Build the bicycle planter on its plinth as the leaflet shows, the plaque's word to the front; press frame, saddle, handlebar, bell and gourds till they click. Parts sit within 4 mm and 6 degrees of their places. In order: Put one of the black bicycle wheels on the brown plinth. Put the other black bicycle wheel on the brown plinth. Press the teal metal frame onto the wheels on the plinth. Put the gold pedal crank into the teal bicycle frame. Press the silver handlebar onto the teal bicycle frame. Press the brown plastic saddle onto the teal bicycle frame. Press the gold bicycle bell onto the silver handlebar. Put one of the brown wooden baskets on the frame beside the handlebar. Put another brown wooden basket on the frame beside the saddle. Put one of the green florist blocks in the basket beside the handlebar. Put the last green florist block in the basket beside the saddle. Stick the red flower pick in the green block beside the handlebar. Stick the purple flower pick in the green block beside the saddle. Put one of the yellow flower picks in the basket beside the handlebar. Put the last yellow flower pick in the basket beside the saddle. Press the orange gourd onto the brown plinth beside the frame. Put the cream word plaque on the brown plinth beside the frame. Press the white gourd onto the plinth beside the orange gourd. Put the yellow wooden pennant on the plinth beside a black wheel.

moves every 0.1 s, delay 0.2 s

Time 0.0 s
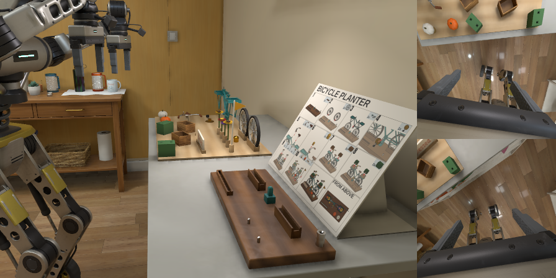C517 R416524491500600500483500401110e386500433 L419531567500600500484500401110e396488634

hold
R500498500 L500498500
R500492500e500492500 L500492500e500492500
R500484500e500483500 L500484500e500483500
R500477500e500477500 L500477500e500478500
R500473500e500476501 L500473500e500477499
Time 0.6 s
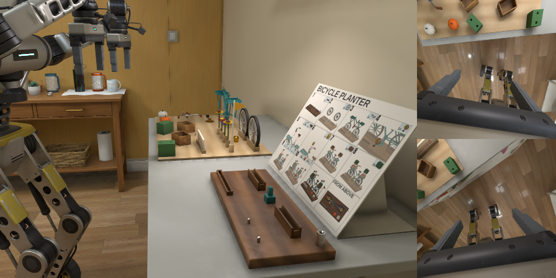C517 R416522491500600500483500401110e387499433 L419528567500600500484500401110e396487634

R500475500e500478501 L500475500e500478499
R500479500e500480500 L500479500e500479500
R500480500e500480500 L500480500e500479500
R500480500e500479500 L500480500e500479500
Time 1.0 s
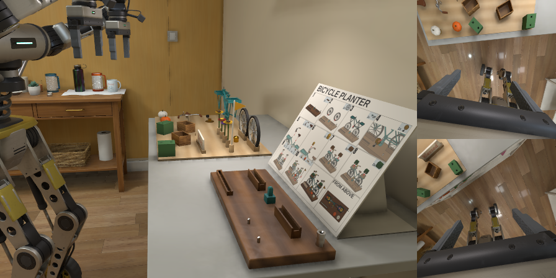C517 R416511491500600501483500401110e387489433 L419517567500600500484500401110e396477634

R500480500e500479500 L500480500e500479500
R500480500e500479500 L500480500e500479500
R500483500e500481499 L500483500e500481501
R500490500e500487498 L500490500e501486501
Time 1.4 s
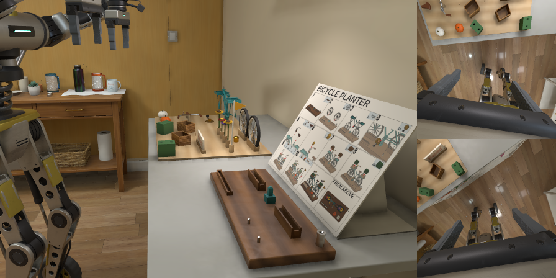C517 R416502491500600500483500401110e387480433 L419509567500600500484500401110e396468634

hold
L500500500
hold
hold
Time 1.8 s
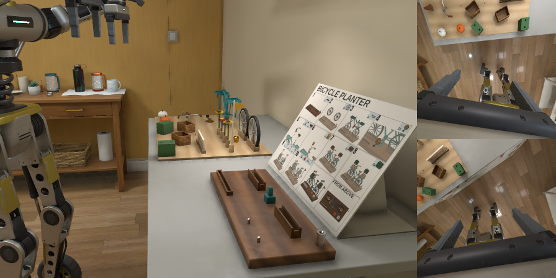C517 R416499491500600500483500401110e387474433 L419505567500600500484500401110e396462634

hold
B503500500
B513500500
B526500500
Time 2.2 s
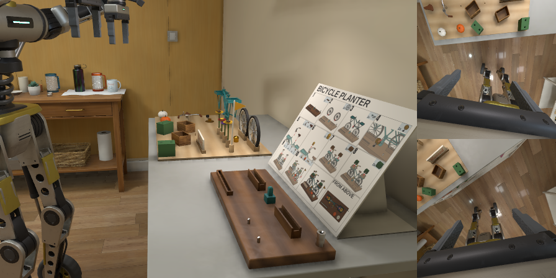C517 R416499491500600500483500401110e387474433 L419505567500600500484500401110e396462634

B540500500
B551500500
B558500500
B562500500
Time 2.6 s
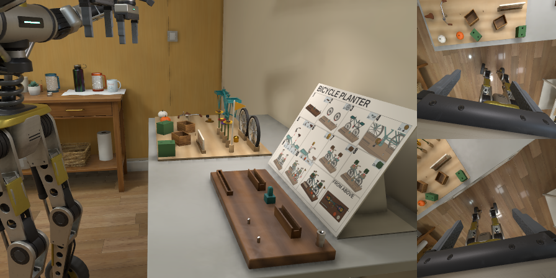C517 R426499490500600500483500401110e396474431 L429505565500600500484500401110e406462632

B562500500
B559500500
B553500500
B544500500
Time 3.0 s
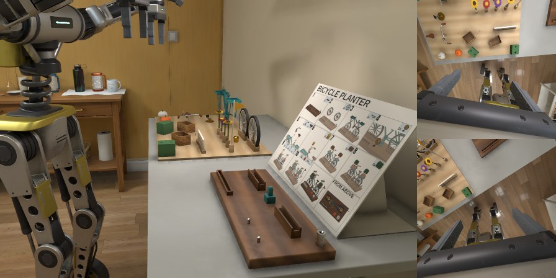C517 R451499485500600500483500401110e422474427 L455505561500600500484500401110e431462628

B532500500
B519500500
B506500501
B500500506
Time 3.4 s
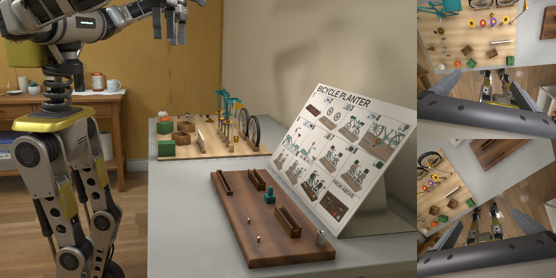C517 R472499482499600500483500401110e441474424 L475505557500600500484500401110e451462625

B498500514
B500500523
B501500531
L500500501 B501500539
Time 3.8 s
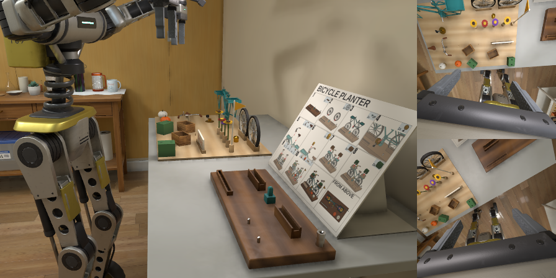C517 R473499484500600500485500401110e444474425 L474505559500600500486500401110e450462626

R500500501 B500500546
B500500553
B500500559
B500500565
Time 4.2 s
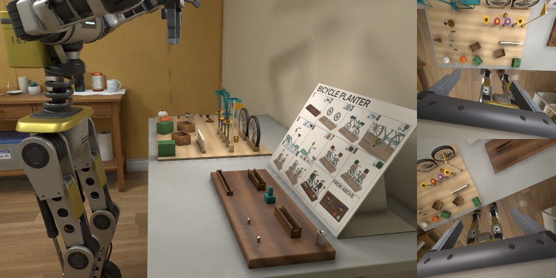C517 R477499494500600500496500400110e455474433 L470505570500600500497500400110e438462633

B500500571
L499500501 B500500575
B500500579
B500500581
